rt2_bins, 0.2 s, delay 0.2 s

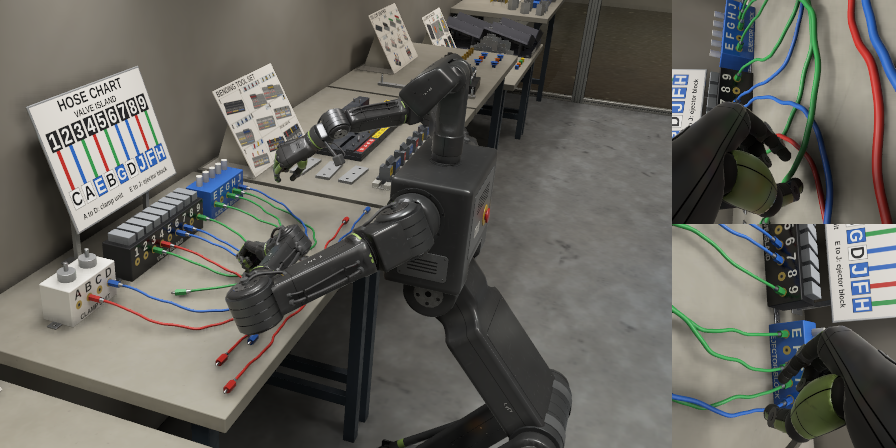R 525 -302 983, 36 -36 -86, 71 70 0, 14, tips 15 27 124, 15 67 125, 7 43 74, -10 40 66, -22 39 59. L 446 92 874, 52 22 -83, -50 86 -9, 10, tips 15 -29 124, 15 -65 126, 7 -44 74, -10 -40 66, -21 -39 60. Base. Camera -299 1544 1804, 31 -85 -43, -93 -36 5

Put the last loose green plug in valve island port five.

0 128 128 128 128 128 128 219 128 128 128 128 128 128 128 128 128 128 128 128 128 128 128 154 141 135 131 123 127 225 128 129 128 128 127 129 128 128 128 128 128 128 128 128 128 128 128 128
